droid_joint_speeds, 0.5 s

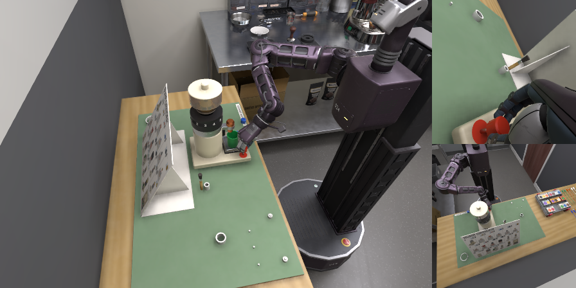R joints 91 36 -112 126 32 -68 75, 466 -40 881, 17 -14 -97, 87 49 8, 17, tips 13 23 104, 20 53 105, 6 54 105, -8 36 47, -18 35 43. Torso joints 630. Base. Camera 691 644 1665, -11 -68 -73, -98 18 -2

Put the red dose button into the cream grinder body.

[-0.07, 0.05, 0.02, -0.07, 0.00, 0.16, 0.00, 0.97, 0.000, 0.000, 0.000, 0.000, 0.000, 0.000, 0.000, 0.000, 0.000, 0.000, 0.000, 0.000, 0.000, 0.000, 0.000, 0.000, 0.000, 0.000, 0.000]
